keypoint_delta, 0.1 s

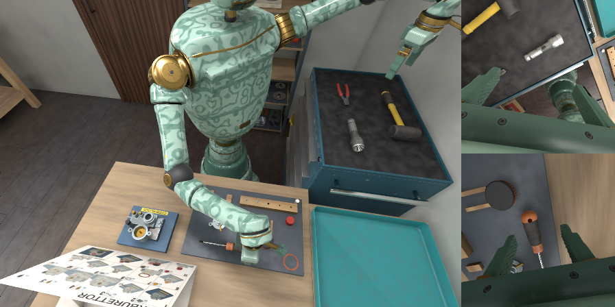R 59 761 181, 0 100 1, -15 1 -99, 66. L 535 390 631, 0 100 0, -80 0 -61, 110. Base. Camera 867, 0 80 60, 100 0 0

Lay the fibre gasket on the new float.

R546514495491500498513498496 L500500500500500500500500500
